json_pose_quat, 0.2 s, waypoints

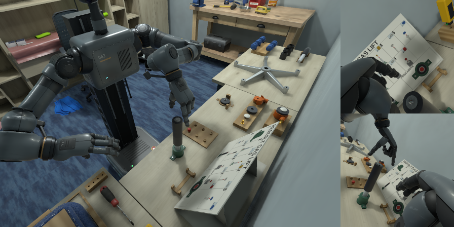R 507 -319 1041, 5 42 -91, 58 73 37, 96, tips 17 -13 122, 29 106 123, 6 107 125, -18 107 121. L 583 -13 1047, -1 1 -100, -99 16 1, 70, tips 17 12 122, 29 -104 124, 6 -44 75, -13 -40 66. Base. Camera 925 -381 1525, -53 49 -69, 70 71 -4
{"right": {"position": [0.507, -0.319, 1.041], "rotation": [0.043, -0.300, -0.930, -0.210], "gripper": 0.096, "thumb": [0.017, -0.013, 0.122], "index": [0.029, 0.106, 0.123], "middle": [0.006, 0.107, 0.125], "ring": [-0.018, 0.107, 0.121]}, "left": {"position": [0.583, -0.013, 1.047], "rotation": [0.003, 0.648, -0.762, -0.006], "gripper": 0.070, "thumb": [0.017, 0.012, 0.122], "index": [0.029, -0.104, 0.124], "middle": [0.006, -0.044, 0.075], "ring": [-0.013, -0.040, 0.066]}, "base": [0.000, 0.000, 0.000]}

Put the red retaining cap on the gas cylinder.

{"left": {"position": [0.574, 0.005, 1.026], "gripper": 0.056, "thumb": [0.016, 0.000, 0.124], "index": [0.028, -0.097, 0.125], "middle": [0.006, -0.044, 0.074]}}
